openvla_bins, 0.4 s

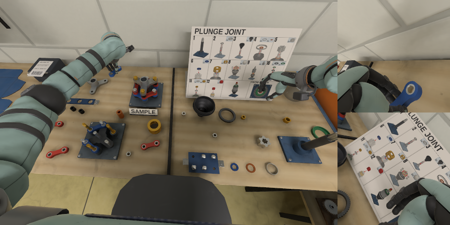R 347 -69 481, 1 52 86, -29 -82 50, 24, tips 13 21 105, 18 58 106, 3 58 105. L -276 -213 685, 1 51 86, 82 49 -30, 12, tips 13 -28 104, 18 -52 105, 4 -52 106. Base. Camera 542, -1 -52 -86

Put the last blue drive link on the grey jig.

128 128 128 128 128 128 79 128 128 128 128 128 128 128 128 128 128 126 126 128 128 128 0 128 128 128 128 128 128 128 128 128 128 128 128
